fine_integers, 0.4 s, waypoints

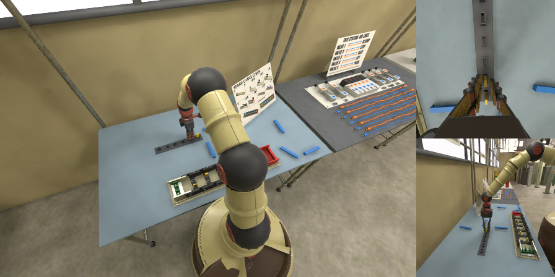R 629 -138 872, 0 0 -100, 97 -24 0, 20. Base. Camera 38 147 1732, 47 -35 -81, -59 -81 0
62897,-13773,87236,24786,19302,-12,2001,0,0,0

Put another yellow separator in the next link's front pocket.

62961,-13760,87242,24766,19354,-32,0,10,-3,0
